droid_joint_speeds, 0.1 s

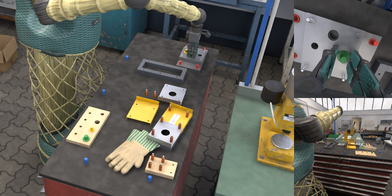R joints 114 -3 57 85 -60 -62 61, 706 243 68, 1 -1 -100, 21 -98 1, 30. Torso joints 713. Base. Camera 1363 -1544 1214, -36 69 -62, 86 50 7

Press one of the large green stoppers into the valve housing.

[0.01, 0.00, 0.00, 0.01, 0.00, 0.00, 0.01, 0.73, -0.001, 0.000, 0.000, 0.00]
